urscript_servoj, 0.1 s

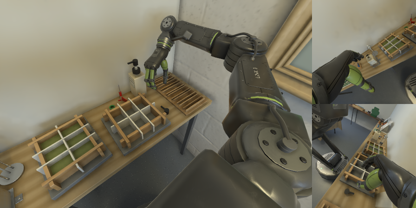R joints 92 63 -92 69 134 -100 -75, 424 -370 963, -29 7 -95, 1 100 7, 47, tips 15 16 125, 24 78 126, 6 78 125, -10 41 65, -21 39 59. L joints 27 116 32 135 -58 86 -126, 250 259 1176, 0 0 -100, -100 0 0, 96, tips 15 12 123, 21 -106 124, 4 -106 125, -13 -107 122, -28 -104 102. Torso joints 372. Base. Head -41 47. Camera 80 -53 1340, 51 -45 -73, -66 -75 0
servoj([1.6115, 1.1070, -1.6061, 1.1973, 2.3430, -1.7418, -1.3130]) # right
rq_move(130) # right
set_thumb([0.015, 0.016, 0.125]) # right
set_index([0.024, 0.078, 0.126]) # right
set_middle([0.006, 0.078, 0.125]) # right
set_ring([-0.010, 0.041, 0.065]) # right
set_little([-0.021, 0.039, 0.059]) # right
servoj([0.4696, 2.0169, 0.5613, 2.3630, -1.0110, 1.4949, -2.2041]) # left
rq_move(0) # left
set_thumb([0.015, 0.012, 0.123]) # left
set_index([0.021, -0.106, 0.124]) # left
set_middle([0.004, -0.106, 0.125]) # left
set_ring([-0.013, -0.107, 0.122]) # left
set_little([-0.028, -0.104, 0.102]) # left
set_torso([0.372])
set_base([0.000, 0.000, 0.0000])
set_head([-0.7158, 0.8224])

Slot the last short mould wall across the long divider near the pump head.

servoj([1.6228, 1.1193, -1.5976, 1.2081, 2.3448, -1.7609, -1.2983]) # right
rq_move(122) # right
set_thumb([0.015, 0.014, 0.125]) # right
set_middle([0.006, 0.079, 0.125]) # right
set_ring([-0.010, 0.041, 0.066]) # right
set_base([0.000, 0.000, -0.0002])
